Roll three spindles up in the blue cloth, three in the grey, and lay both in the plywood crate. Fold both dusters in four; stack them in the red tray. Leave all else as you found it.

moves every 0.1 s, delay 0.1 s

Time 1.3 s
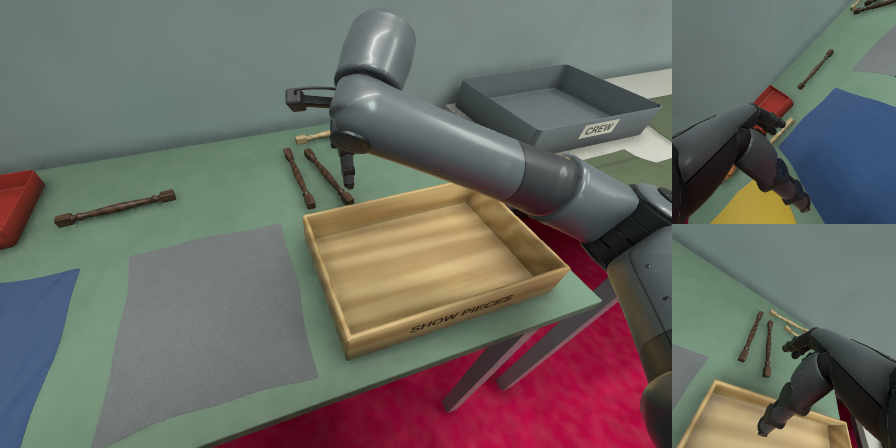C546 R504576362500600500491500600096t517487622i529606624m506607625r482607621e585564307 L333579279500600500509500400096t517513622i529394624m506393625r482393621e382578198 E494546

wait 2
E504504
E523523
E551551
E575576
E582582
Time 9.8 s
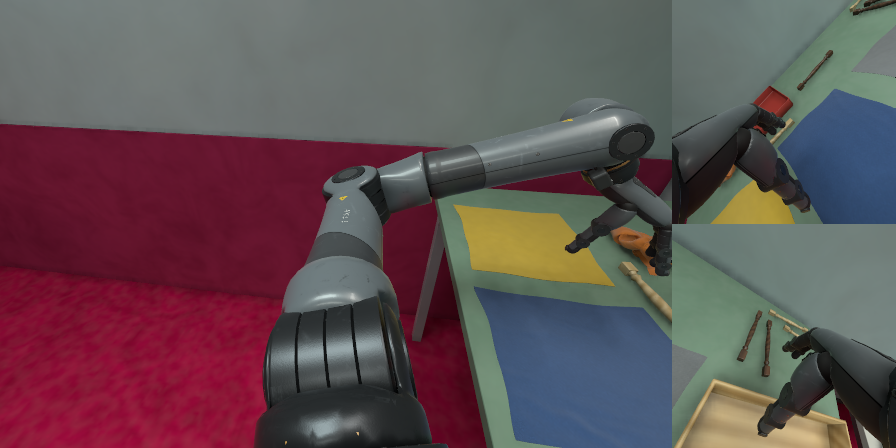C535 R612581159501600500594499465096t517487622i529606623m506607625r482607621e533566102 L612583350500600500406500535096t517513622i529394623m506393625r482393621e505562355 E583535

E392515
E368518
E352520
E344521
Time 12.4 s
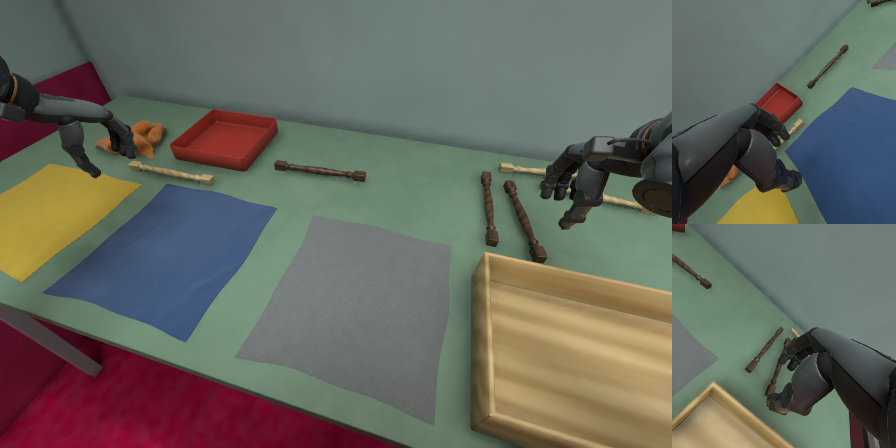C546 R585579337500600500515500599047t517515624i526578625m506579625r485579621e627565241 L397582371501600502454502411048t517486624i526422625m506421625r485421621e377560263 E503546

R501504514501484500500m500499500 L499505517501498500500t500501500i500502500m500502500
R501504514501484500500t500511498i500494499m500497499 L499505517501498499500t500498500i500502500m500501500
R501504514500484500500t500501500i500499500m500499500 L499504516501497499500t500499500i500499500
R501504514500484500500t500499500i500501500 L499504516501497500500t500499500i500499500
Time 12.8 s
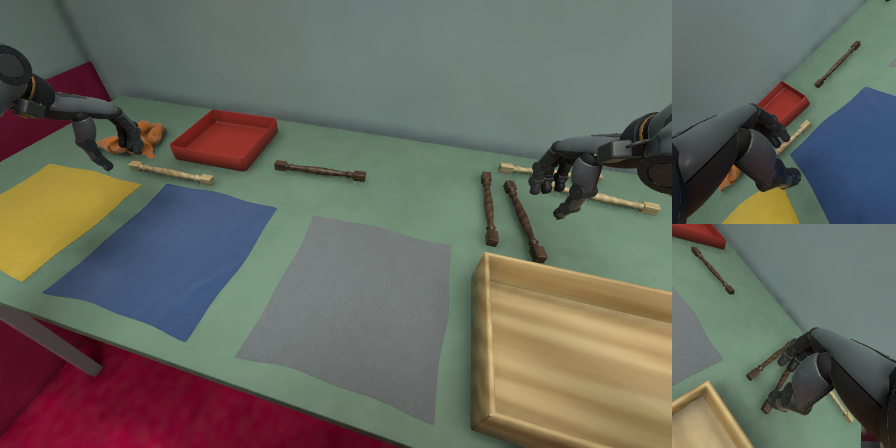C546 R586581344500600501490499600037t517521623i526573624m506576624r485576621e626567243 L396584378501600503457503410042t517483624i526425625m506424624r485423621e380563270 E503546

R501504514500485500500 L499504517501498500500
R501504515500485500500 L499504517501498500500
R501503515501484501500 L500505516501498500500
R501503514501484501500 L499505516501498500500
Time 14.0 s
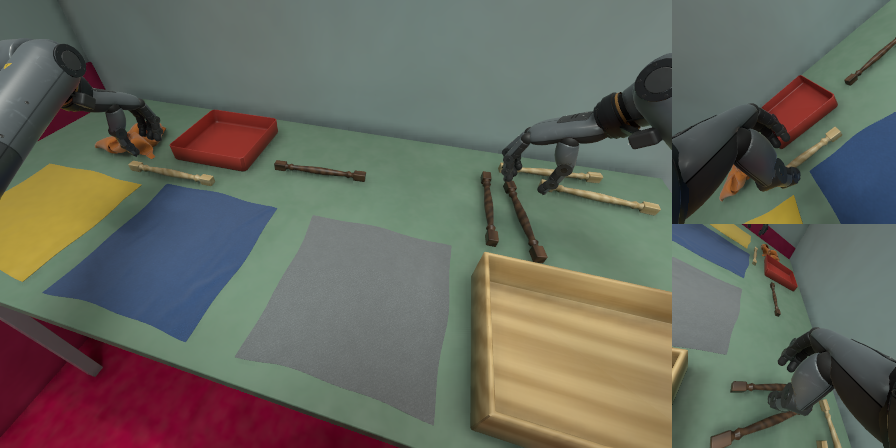C546 R587587363500600500427500568042t517518624i526576625m506576625r485576621e619570265 L395590400503600506466506406042t517483624i526424625m506424624r485423621e393564288 E503546

R500515519500484500500 L500513516501498500500
R500520521500484500500 L500517515501498500500
R500524523500485500500 L500521515501498500500
R500526523501485499500 L500521514501498500500
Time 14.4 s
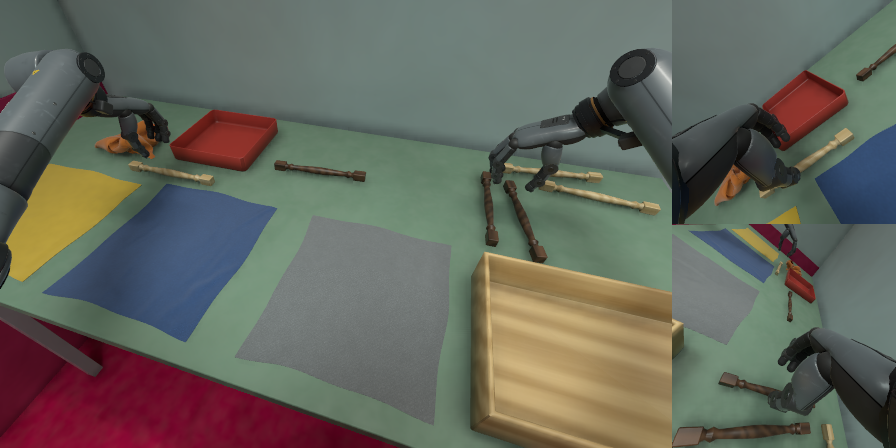C546 R587594371499600499412499548042t517518624i526576625m506576625r485576621e612571276 L395596407503600507469507405042t517483624i526424625m506424624r485423621e399565294 E503546

R501525521501486499500 L500520512501498500500
R501521518501488500500 L500516511501498500500
R500514513500492500500 L500512507501498500500
R500508507500495499500 L500507504
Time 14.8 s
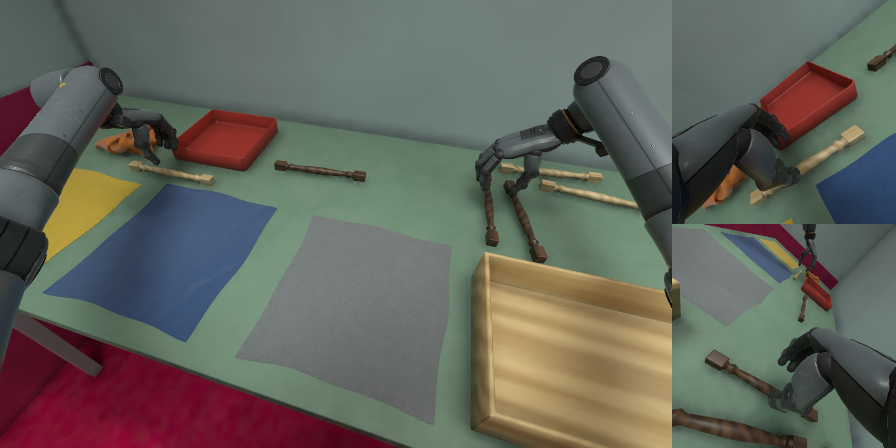C546 R587604380499600500405499530042t517518624i526576625m506576625r485576621e601569289 L395604412503600508472508404042t517483624i526424625m506424624r485423621e406565299 E503546

R500503502
hold
R501500500 L500499500
hold
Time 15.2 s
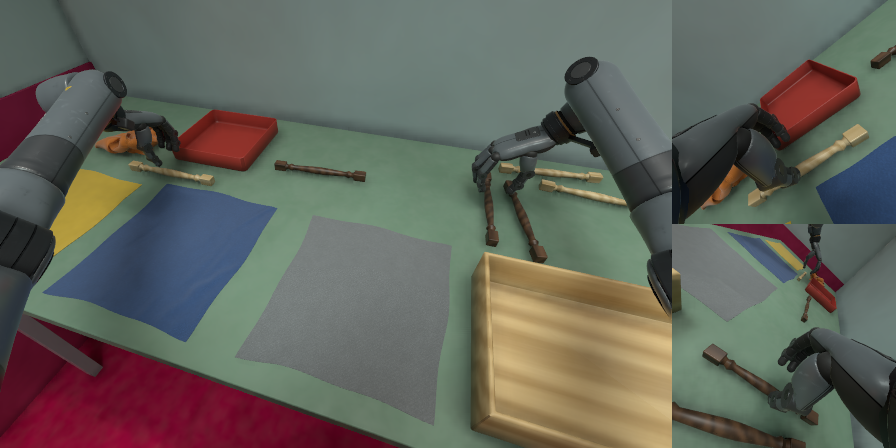C546 R587606381500600500404500527042t517518624i526576625m506576625r485576621e597567292 L395606413503600508472509404042t517483624i526424625m506424624r485423621e407565300 E503546

hold
R500502500 L500502500
R500506500 L500505499
R500512500 L499511499
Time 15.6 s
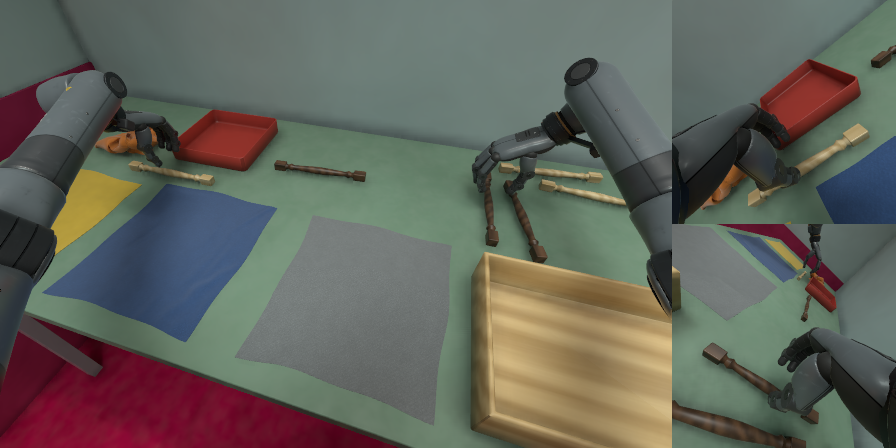C546 R588606382500600500404500527042t517518624i526576625m506576625r485576621e597567292 L395606413503600508472509404042t517483624i526424625m506424624r485423621e407565300 E503546

R501516501 L498516498
R501518501 L498519498500501500500
R500517501 L498518498
R501513501 L499512499
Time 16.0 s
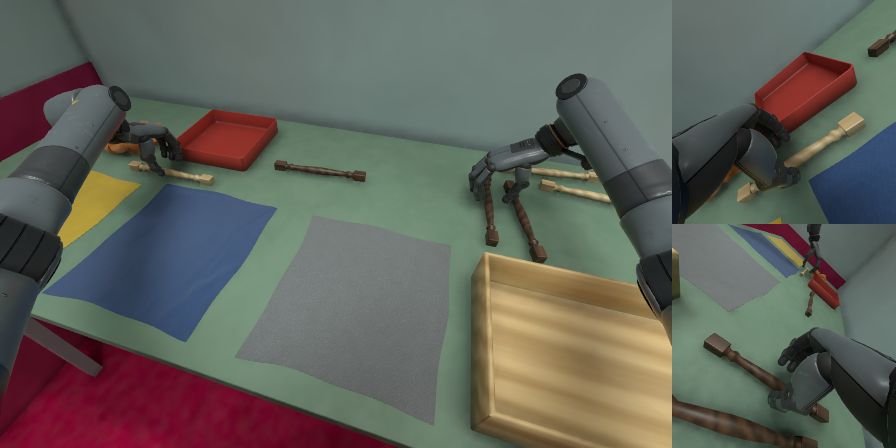C546 R588614382500600500404500527042t517518624i526576625m506576625r485576621e596569293 L394613412503600508472509405042t517483624i526424625m506424624r485423621e408567300 E503546

R501507500 L499507499
R500503500 L500503499
hold
hold
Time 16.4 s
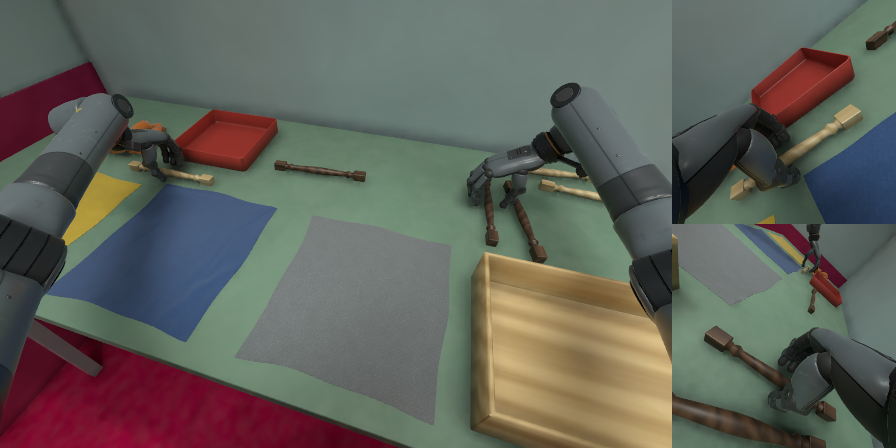C546 R588617382500600500404500527042t517518624i526576625m506576625r485576621e595570293 L394616412503600508471509405042t517483624i526424625m506424624r485423621e408568300 E503546

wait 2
L500501500
hold
L500502500
L500502500
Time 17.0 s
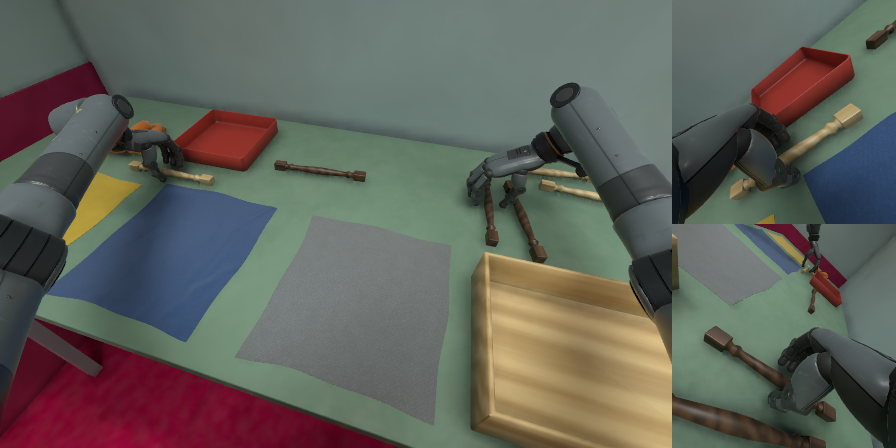C546 R588617382500600500404500527042t517518624i526576625m506576625r485576621e595570293 L394617412503600508472509405042t517483624i526424625m506424624r485423621e409568300 E503546

L500502500
L500502500
L500502500
L500503500
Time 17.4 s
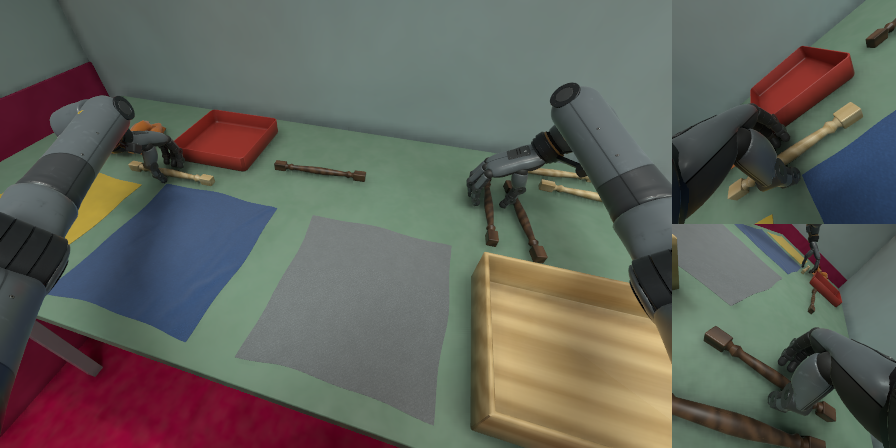C546 R588617382500600500404500527042t517518624i526576625m506576625r485576621e595570293 L394618412503600508472509405042t517483624i526424625m506424624r485423621e409569300 E503546

L500504500
L500500500
hold
L499500500
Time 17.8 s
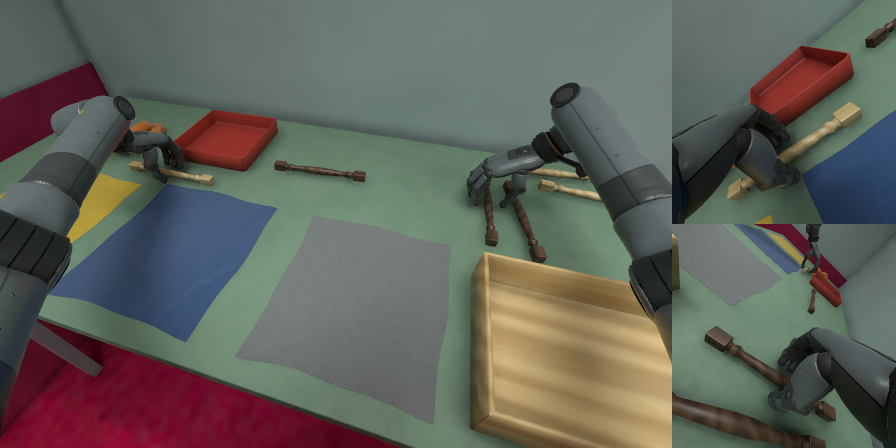C546 R588617382500600500404500527042t517518624i526576625m506576625r485576621e594570293 L394618412503600508471509405042t517483624i526424625m506424624r485423621e409568301 E503546

hold
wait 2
Lt499500500
R500501500
R500502500
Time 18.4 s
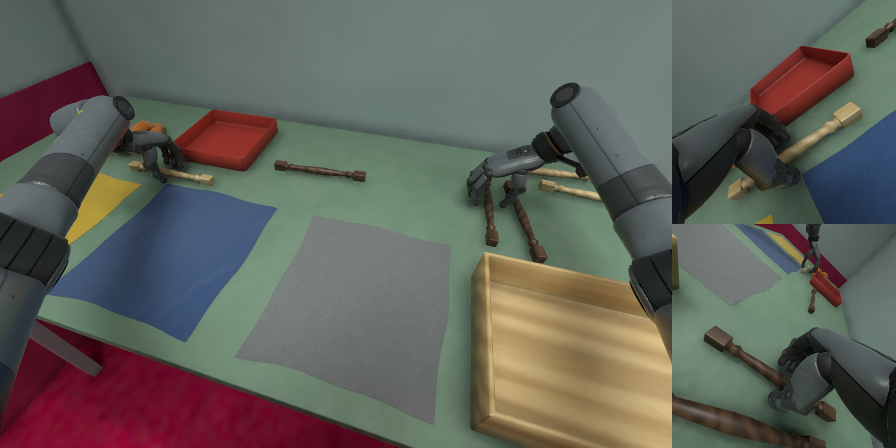C546 R588617382500600500404500527042t517518624i526576625m506576625r485576621e595570293 L394618412503600508472509405042t517483624i526424625m506424624r485423621e409569300 E503546

R500503500
hold
R500502500
R500502500
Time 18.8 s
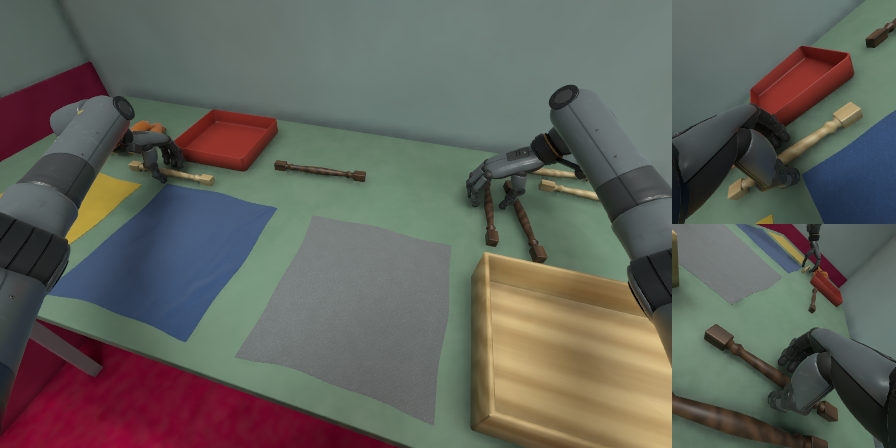C546 R588618382500600500404500527042t517518624i526576625m506576625r485576621e594570293 L394618412503600508472509405042t516483624i526424625m506424624r485423621e409569300 E503546

R500502500
R500502500
R500503500
R500500500
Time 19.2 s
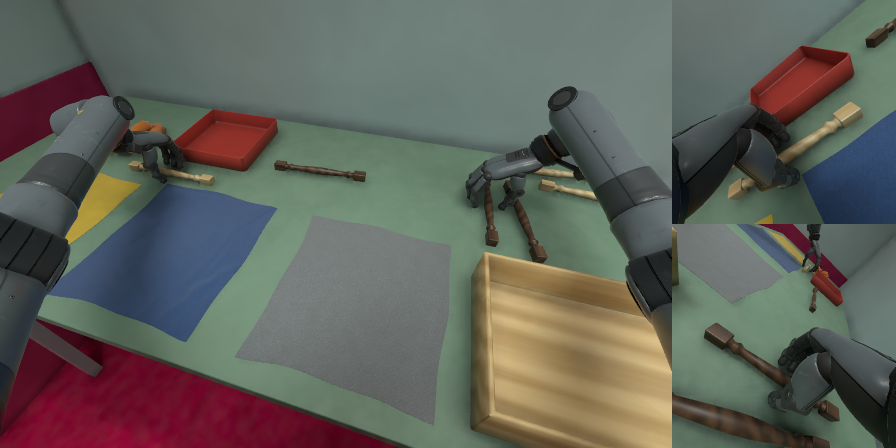C546 R588618382500600500404500527042t517517624i526576625m506576625r485576621e594570293 L394618412503600508472509405042t516483624i526424625m506424624r485423621e409569300 E503546

Lt501500500
hold
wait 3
Rt500503500i500497500m500497500r500496500 Lt500496500i500503500m500503500r500504500
Rt500505500i500495500m500495500r500495500 Lt500495500i500505500m500505500r500505500
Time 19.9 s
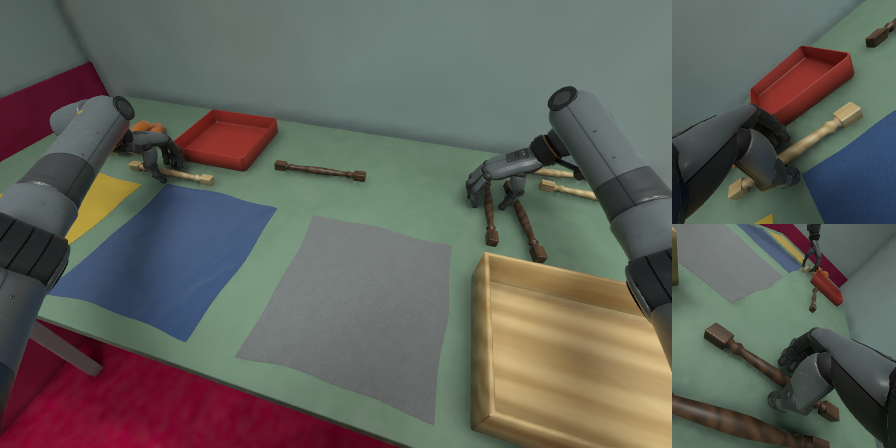C546 R588618382500600500404500527042t517517624i526576625m506576625r485576621e594570293 L394618412503600508472509405042t517483624i526424625m506424624r485424621e409569300 E503546

Rm500495500r500495500 Lt500495500m500505500r500505500
Rt500504500i500495500m500495500r500495500 Lt500496500i500505500m500505500r500505500
Rt500504500i500495500m500495500r500495500 Lt500496500i500505500m500505500r500505500
Rt500504500i500495500m500495500r500495500 Lt500496500i500505500m500505500r500505500
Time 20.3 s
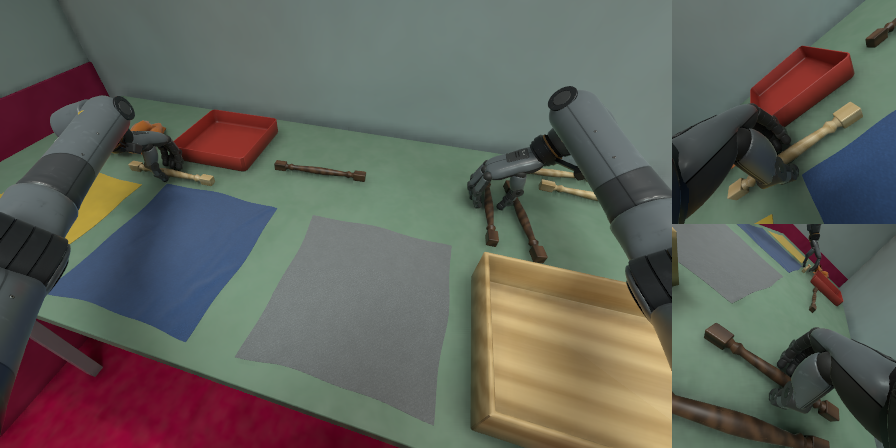C546 R588618382500600500404500527031t517522624i526569625m506569625r485569621e594570293 L394618412503600508472509405030t517477624i526430625m506430624r485430621e409569300 E503546

Rt500505500i500495500m500495500r500494500 Lt500496500i500505500m500505500r500505500
Rt500505500i500495500m500495500r500494500 Lt500495500i500505500m500505500r500505500
Rt500505500i500495500m500495500r501494500 Lt500495500i500505500m500505500r500505500
Rt500505500i499495500m500495500r501494500 Lt500495500i500505500m500505500r500505500
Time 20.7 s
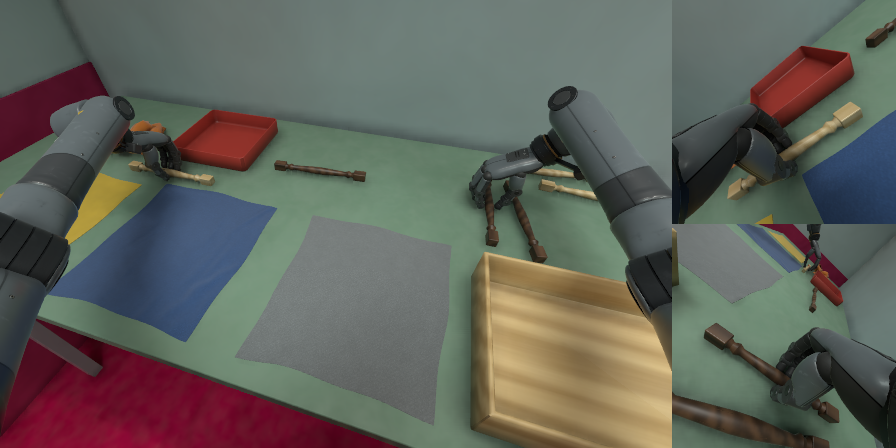C546 R588618382500600500404500527020t517527624i525563625m506563625r486562621e594570293 L394618412503600508472509405019t517472624i525437625m506437625r486437621e409569300 E503546

Rt500501500i499494500m500495500r501494500 Lt500499500i500501500m500501500r501506500
Rt500504499i500498499m500499499r500498499 Lt500493498i500503499m500501499r500504500
Rt501510497i500497498m500499498r500498499 Lt501488496i500505498m500502498r500502499
Rt501516496i500495498m500499499r500498499 Lt501485496i500506498r500503499
